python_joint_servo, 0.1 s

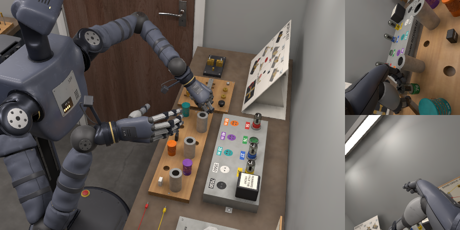R joints 37 30 -10 136 -138 61 -91, 498 -90 385, 33 93 -14, 92 -28 29, 96, tips 15 -12 123, 21 106 124, 4 106 125, -13 107 122, -28 104 102. L joints 49 77 -66 119 43 -50 18, 508 359 26, 19 33 -93, -87 50 0, 36, tips 15 -21 124, 24 -71 125, 6 -71 125, -10 -40 66, -22 -39 59. Torso joints 710. Base. Camera 790 -815 1072, -25 70 -67, 94 34 0
right.servo_j([0.654, 0.526, -0.181, 2.376, -2.401, 1.063, -1.580])
right.gripper.move(0.096)
right.move_thumb(0.015, -0.012, 0.123)
right.move_index(0.021, 0.106, 0.124)
right.move_middle(0.004, 0.106, 0.125)
right.move_ring(-0.013, 0.107, 0.122)
right.move_little(-0.028, 0.104, 0.102)
left.servo_j([0.862, 1.351, -1.145, 2.071, 0.744, -0.864, 0.314])
left.gripper.move(0.036)
left.move_thumb(0.015, -0.021, 0.124)
left.move_index(0.024, -0.071, 0.125)
left.move_middle(0.006, -0.071, 0.125)
left.move_ring(-0.010, -0.040, 0.066)
left.move_little(-0.022, -0.039, 0.059)
torso.move(0.710)
base.move(0.000, 0.000, 0.000)

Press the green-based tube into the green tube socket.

left.servo_j([0.848, 1.345, -1.150, 2.062, 0.721, -0.850, 0.325])
left.gripper.move(0.029)
left.move_thumb(0.015, -0.025, 0.124)
left.move_index(0.024, -0.067, 0.125)
left.move_middle(0.006, -0.066, 0.125)
left.move_little(-0.021, -0.039, 0.058)
